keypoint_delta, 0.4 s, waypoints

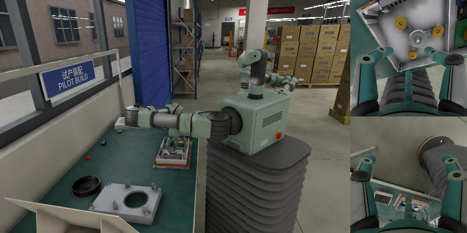R 438 502 1369, -1 100 0, -24 0 -97, 142, tips 0 -82 147, 71 41 146, -71 41 146. L -12 643 1124, 0 100 0, -6 0 100, 74, tips 0 46 147, 38 -22 147, -39 -22 147. Base. Camera 1545, -1 36 93, 100 3 0

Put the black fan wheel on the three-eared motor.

R500500500t500500500i500500500m500500500 L395465445422498549578503460t500532500i531482499m469481499 B500500500
